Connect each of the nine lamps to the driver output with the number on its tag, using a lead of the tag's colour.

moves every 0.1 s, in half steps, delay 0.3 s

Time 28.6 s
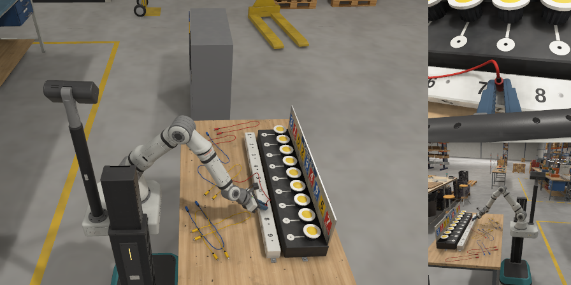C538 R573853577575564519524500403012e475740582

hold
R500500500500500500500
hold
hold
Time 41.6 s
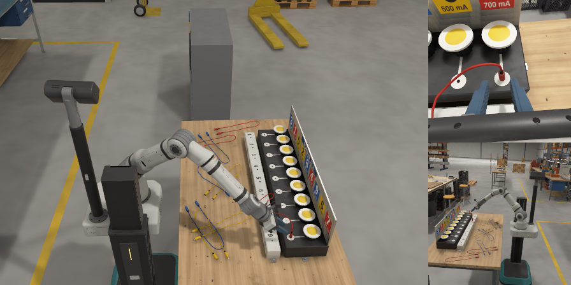C538 R585834533570571506509500400033e473743567

R442480578485438539500
R444490584479436539500
R445496586475436537500
R447502589473436534500
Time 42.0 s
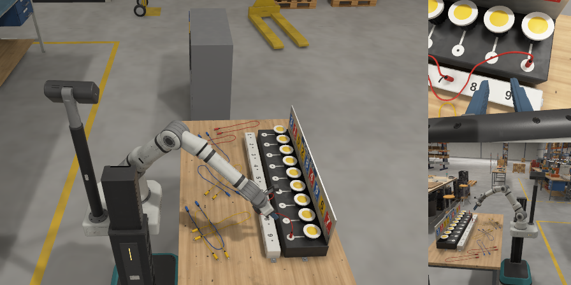C538 R573826547546586522545499411033e469737572

R449506590470436530500
R450512592465434527500
R453516592463434524500
R454518591461434518500
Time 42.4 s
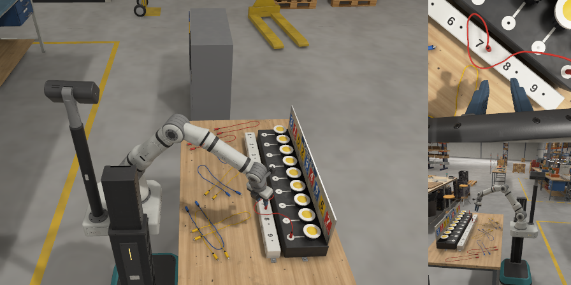C538 R562826565514597518580499440033e470735581

R456520590459434512500
R456524590459434506500
R459530590458436502500
R462534585459436496500
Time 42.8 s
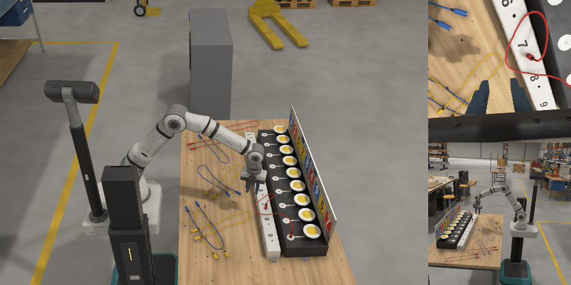C538 R553830582499600496597500478033e469733592

R465538583461436492500
R467540578462436487500
R469546574462438484500
R475548565467442480500
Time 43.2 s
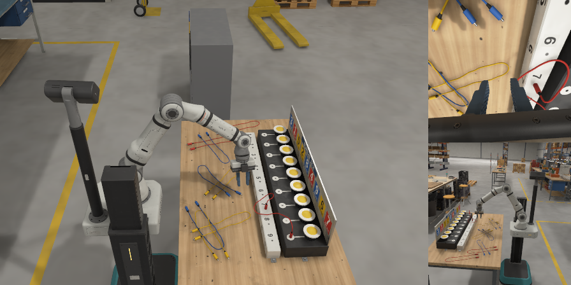C538 R545836600508594467597500524033e463729606

R480550556471446479500
R487548543478454482500
R493546531485462484500
R501544517491474489500
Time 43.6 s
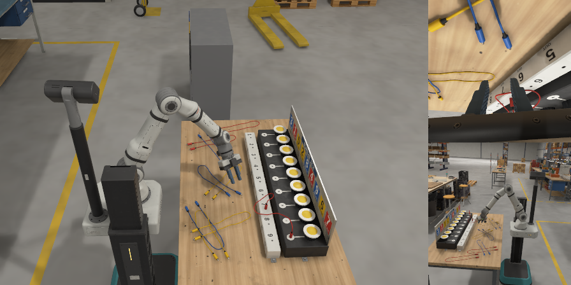C538 R538847616540579454575500566033e459728620

R502542509495484494500
R502526503
R503510500
hold
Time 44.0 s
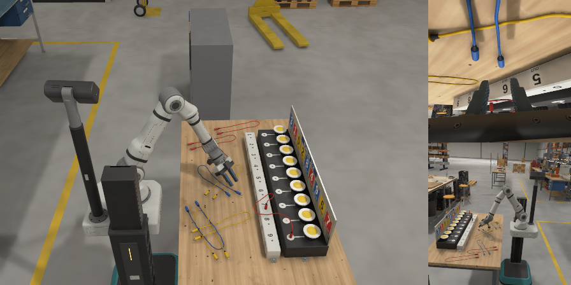C538 R537856620556571457560500580033e463732625

hold
R509518493499500498500
R517536487
R522542486
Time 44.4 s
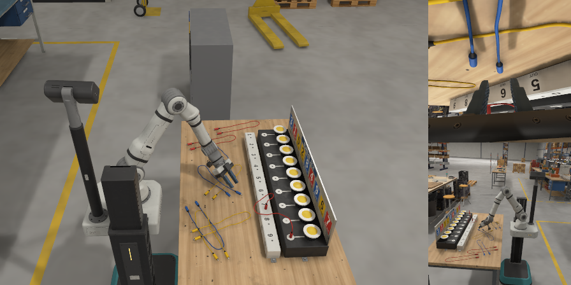C538 R537858620556571458560500580033e464733626

R520536487
R514528489502500499500
R509522493
R506512498
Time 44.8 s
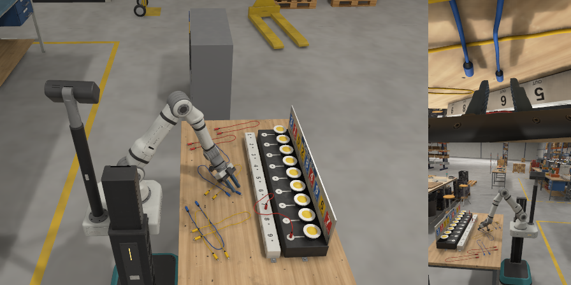C538 R541864618557570457560501580033e470737627

hold
hold
R502500499500500500467
hold
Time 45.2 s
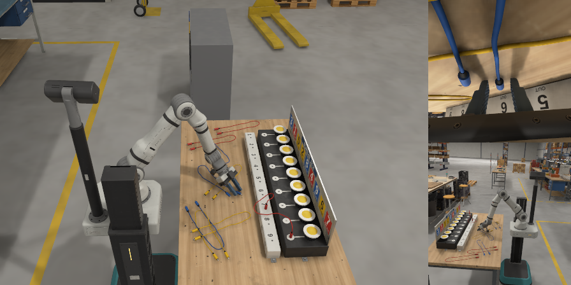C538 R542868617557570458560500580033e474741627

hold
hold
hold
hold
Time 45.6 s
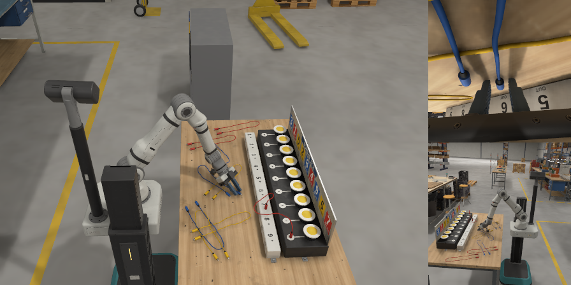C538 R542868616557571457560500580022e474741627

hold
hold
R498472501501502502500
R497442500502506503500
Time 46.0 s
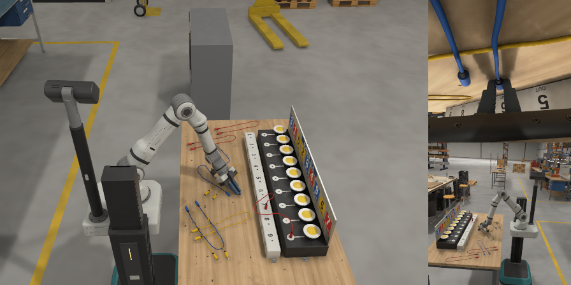C538 R542868616557570457560500580011e474741627

R494424499506514508500
R493426498510522513500
R493426501515530516500
R490422500519536518500
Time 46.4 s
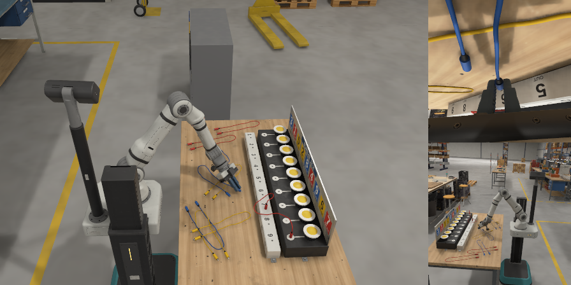C538 R542858616553573456564500577011e467735624

R486414501525542519500
R482408503530546522500
R478402507536552520500
R475398507540556519500
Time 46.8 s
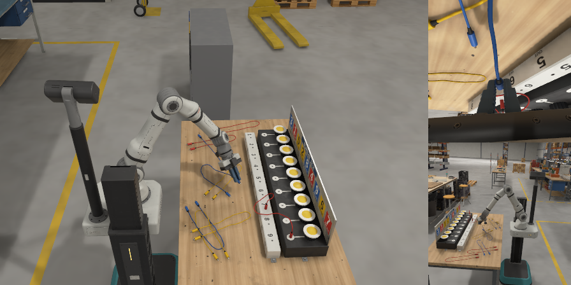C538 R540842617533584456580499559011e458727618

R473398508542558515500
R473396508544558511500
R473396508546558507500
R475394507547560502500
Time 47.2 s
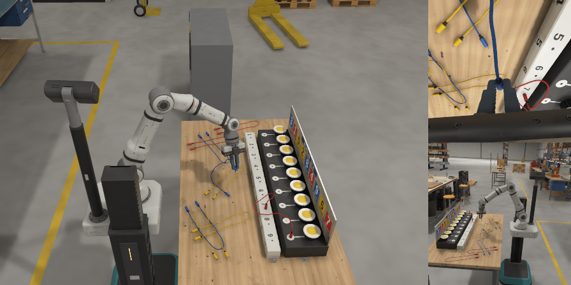C538 R536824618510595471595499530011e452723613

R475392507546560497500
R473390508544558491500
R473386511543558487500
R475382510542558483500
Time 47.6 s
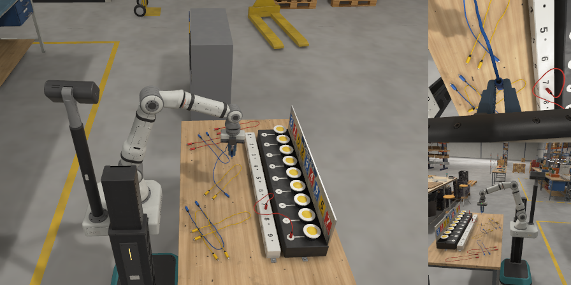C538 R531802620501600502599499488011e443719606

R476378508538556478500
R478376507534552476500
R479376509529548475500
R483376508526546475500
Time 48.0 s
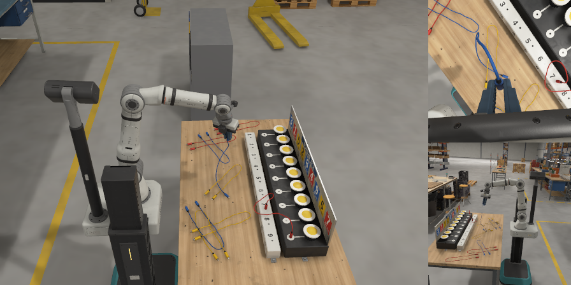C538 R526774621521593530583499444011e419714601

R485374507522542476500
R486372505517536477500
R489372506514530479500
R491374505511526481500
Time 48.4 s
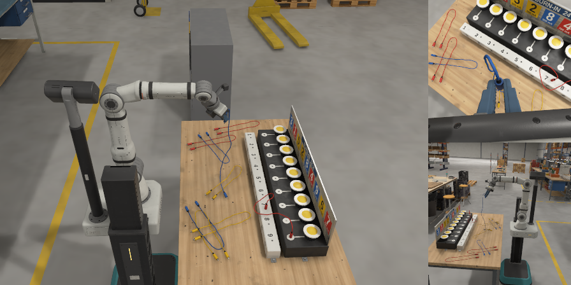C538 R522748623548580536560500420011e401714600

R494378502
R496386501502506496500
R501402502
R501422502
